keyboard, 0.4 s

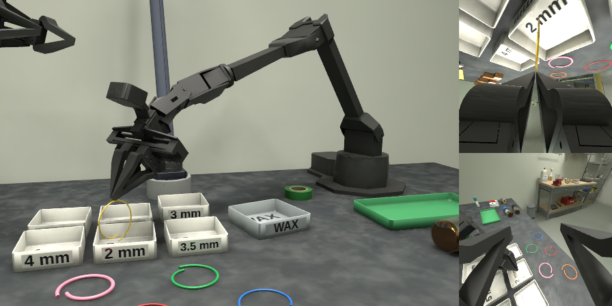R -242 -53 596, 92 25 -31, -29 -11 -95, 66. L -175 174 636, -44 69 -58, 82 3 -58, 2. Camera 267, 0 18 98, 100 0 0

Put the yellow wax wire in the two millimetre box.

L> d30 f18 s22 i1 q3 l2 x1
